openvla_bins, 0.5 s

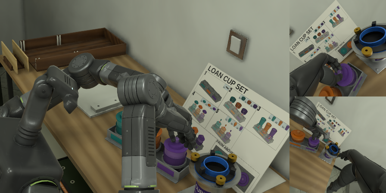R 52 127 1037, -8 85 51, 86 -19 46, 96, tips 15 -12 123, 21 106 124, 4 106 125, -13 107 122, -28 104 102. L 105 134 1329, -8 85 51, -91 15 -39, 7, tips 15 -34 124, 24 -57 125, 6 -56 125, -10 -43 56, -22 -42 51. Base. Camera 1759, 8 -85 -51

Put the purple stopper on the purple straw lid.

128 128 128 128 128 128 255 128 128 128 128 128 128 128 128 128 128 128 128 128 128 128 128 128 128 128 128 128 38 127 138 130 129 121 130 128 122 129 128 128 128 128 128 128 128 128 128
